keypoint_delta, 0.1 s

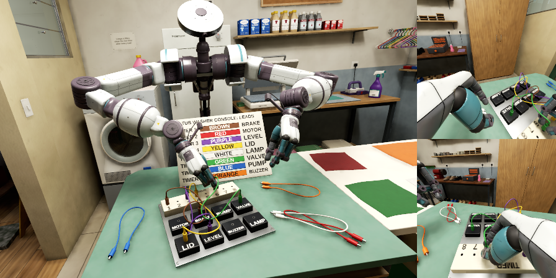R -11 462 753, 51 86 6, 10 1 -99, 0, tips 21 46 153, 24 73 155, 9 56 79. L 197 360 722, -50 87 -6, -12 1 99, 14, tips 22 -34 153, 23 -82 155, 9 -54 92. Base. Camera 536, -2 35 94, 100 7 0

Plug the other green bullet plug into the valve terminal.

R500498500499501501499501501t504520493i503479492m500500500 L500500499500500505501500496t500500500i500499500m500500500 B500500500
